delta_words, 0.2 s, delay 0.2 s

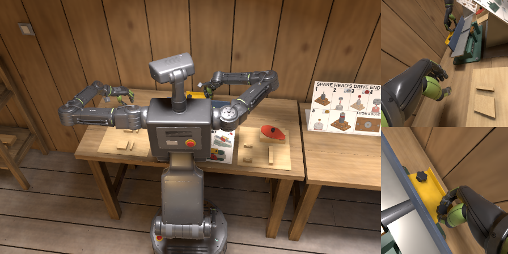R 65 1359 1568, 2 100 -5, -36 5 93, 25, tips 16 26 124, 24 66 125, 6 67 125, -10 43 56, -22 42 51. L -412 1334 1505, 23 97 12, -86 26 -43, 24, tips 15 -27 124, 21 -66 126, 5 -66 125, -13 -67 121, -27 -68 110. Base. Camera 1501, -2 72 70, 100 3 0

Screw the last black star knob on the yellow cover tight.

R left 1 up 1 away 1 cw 49 close 15t501517496i498490497m500490496r500499500l501499501 L right 0 open 1t500500500m500500500r500500500l500500500 B500500500
